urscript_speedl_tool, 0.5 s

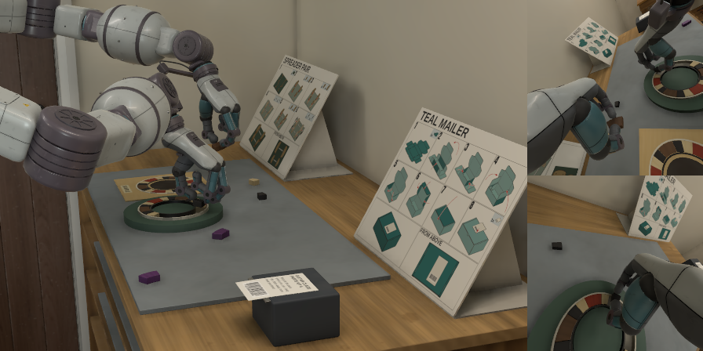R -152 567 1836, -11 99 6, 90 12 -42, 7, tips 24 38 133, 27 74 136, 9 55 81. L -114 495 2071, -1 100 1, -70 -1 71, 7, tips 25 -37 133, 27 -74 136, 9 -55 81. Base. Camera 1506, -1 27 96, 100 2 0

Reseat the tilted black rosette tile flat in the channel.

speedl(in_tool([0.000, -0.003, 0.007, 0.03, 0.00, -0.14]), a=5) # right
rq_move(255) # right
set_thumb([0.000, 0.000, 0.000]) # right
set_index([0.000, 0.000, 0.000]) # right
set_middle([0.000, 0.000, 0.000]) # right
speedl(in_tool([0.000, 0.000, 0.000, 0.00, 0.00, 0.00]), a=5) # left
rq_move(255) # left
set_thumb([0.000, 0.000, 0.000]) # left
set_index([0.000, 0.000, 0.000]) # left
set_middle([0.000, 0.000, 0.000]) # left
set_base([0.000, 0.000, 0.000])
